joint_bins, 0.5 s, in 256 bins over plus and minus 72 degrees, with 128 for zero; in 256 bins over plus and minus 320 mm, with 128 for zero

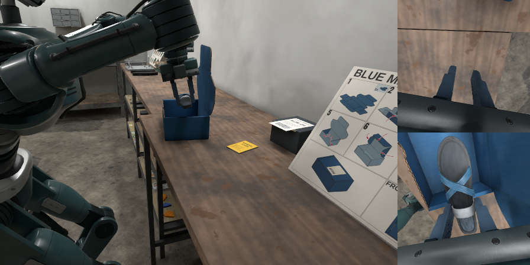R joints 112 22 -98 100 99 -87 1, 452 -50 133, 19 -6 -98, 95 -23 20, 36. L joints 115 40 -107 67 107 -96 -79, 559 303 178, 2 0 -100, -97 25 -2, 27. Torso joints 306. Base. Camera 181 -793 339, 37 85 -37, 92 -39 2

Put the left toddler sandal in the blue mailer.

113 104 122 99 118 137 125 80 128 128 128 128 128 128 128 62 128 128 128 128
